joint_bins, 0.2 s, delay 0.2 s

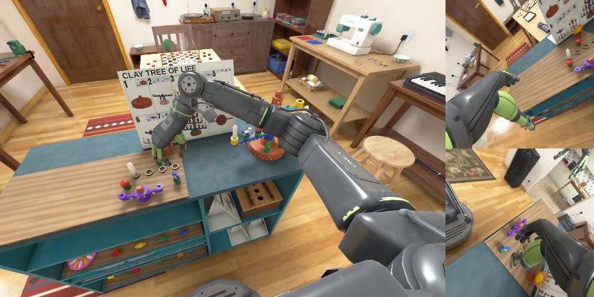R joints 78 18 -67 75 103 -83 -55, 487 11 131, 1 -1 -100, -32 95 -1, 31, tips 15 24 125, 23 69 125, 6 70 125, -10 40 66, -22 39 60. L joints 115 93 -84 122 87 -84 29, 377 399 264, 1 0 -100, -100 0 -1, 96, tips 15 12 123, 21 -106 124, 4 -106 125, -13 -107 122, -28 -104 102. Torso joints 342. Base. Camera 99 -22 533, 67 -21 -71, -30 -95 0

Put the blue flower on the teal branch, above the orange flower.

123 128 127 127 125 131 124 83 128 128 128 128 128 128 128 128 128 128 128 128 128 128 128 128 128 128 128 128 128 128 255 128 128 128 128 128 128 128 128 128 128 128 128 128 128 128 128 128 128 128
